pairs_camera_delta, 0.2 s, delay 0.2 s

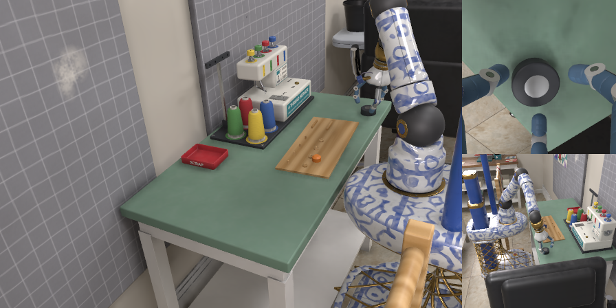R 515 -188 1616, -9 80 60, 2 -60 80, 67, tips 0 -42 147, 36 21 147, -36 21 147. Base. Camera 1470, -10 -86 -50

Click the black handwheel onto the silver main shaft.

position x=+3 y=+18 z=+9 grip=+1 thumb thumb_x=+0 thumb_y=+0 thumb_z=+0 index index_x=+0 index_y=+0 index_z=+0 middle middle_x=-1 middle_y=-1 middle_z=+0 | base forward=+0 left=+0 turn_left=+0.0
